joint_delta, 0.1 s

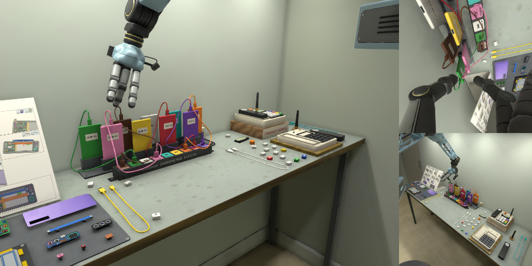R joints -57 65 -8 64 34 42 -164, 556 773 1064, -8 34 -94, -97 -24 -1, 35, tips 0 -30 176, 30 128 153, 0 28 178, -30 128 154. Torso joints 769. Base. Camera -398 589 1231, 95 -9 -29, -9 -100 0

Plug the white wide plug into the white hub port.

R494493490512497494514508t500492499i500498501m500508498r500499501 B500500500
